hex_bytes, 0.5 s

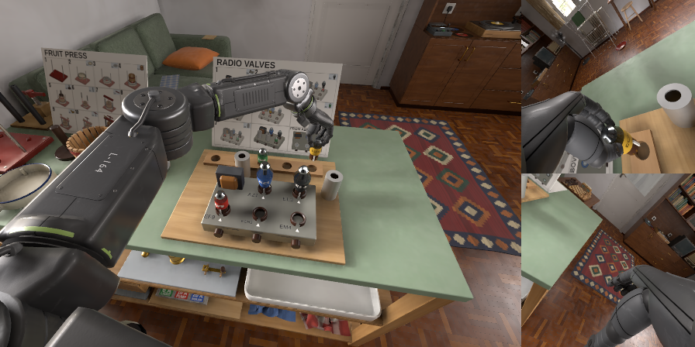R 519 354 52, 0 100 0, 33 0 95, 81, tips 13 -10 103, 18 89 104, 3 90 105, -11 90 102, -24 88 86. L 161 408 514, 0 100 0, -96 0 -28, 22, tips 12 -23 104, 17 -58 105, 2 -57 106, -10 -51 102, -23 -53 92. Base. Head 19 46. Camera 538, 0 72 69, 100 0 0

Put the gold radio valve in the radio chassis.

800800800800800800000800800800800800800800800800800800800800800800A60B88488800800800E89800800800800800800800800800800800800800800800800800800800800
